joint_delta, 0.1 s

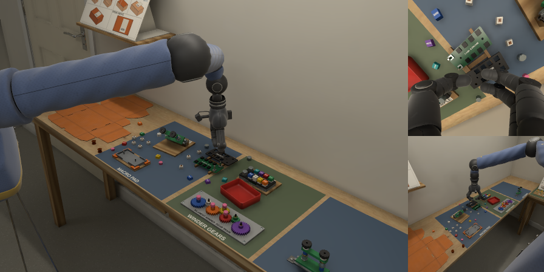R joints 104 20 -116 86 -69 10 86, 868 -78 869, 6 -3 -100, 33 94 -1, 17, tips 0 -20 158, 15 19 160, -15 20 160. Torso joints 646. Base. Camera 224 -1320 1699, 37 79 -49, 91 -42 1

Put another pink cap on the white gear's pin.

R487440500433511516440499t500500500i500500500m500500499 T501 B500500500
